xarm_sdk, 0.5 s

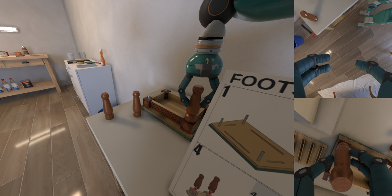R 482 -157 904, 0 -1 -100, 35 94 -1, 32, tips 0 -28 145, 12 21 147, -12 22 146. L 362 302 1105, 0 0 -100, -100 -4 0, 48, tips 0 33 130, 12 -32 131, -12 -32 130. Base. Head 0 28. Camera 199 0 1067, 88 0 -47, 0 -100 0
right.set_servo_cartesian([482.0, -157.1, 903.5, -179.3, 0.2, 159.6])
right.set_gripper_position(214)
right.move_thumb(0.0, -27.6, 145.2)
right.move_index(11.5, 20.9, 146.7)
right.move_middle(-11.5, 21.6, 146.4)
left.set_servo_cartesian([361.7, 302.1, 1104.9, -179.8, 0.1, -87.6])
left.set_gripper_position(325)
left.move_thumb(0.0, 33.1, 129.8)
left.move_index(11.5, -32.4, 131.1)
left.move_middle(-11.5, -32.1, 130.4)
base.move(0.0, 0.0, 0.0)
head.move(0.0, 28.0)

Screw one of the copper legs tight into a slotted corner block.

right.set_servo_cartesian([482.1, -157.5, 903.6, -179.3, 0.2, 141.2])
right.set_gripper_position(79)
right.move_thumb(0.0, -1.7, 135.8)
right.move_index(11.5, 1.6, 139.6)
right.move_middle(-11.5, 1.4, 138.9)
left.set_servo_cartesian([361.6, 301.9, 1104.9, -179.8, 0.1, -87.6])
left.move_thumb(0.0, 33.3, 129.7)
left.move_index(11.5, -32.6, 131.1)
left.move_middle(-11.5, -32.6, 131.2)
base.move(-0.1, 0.2, 0.0)
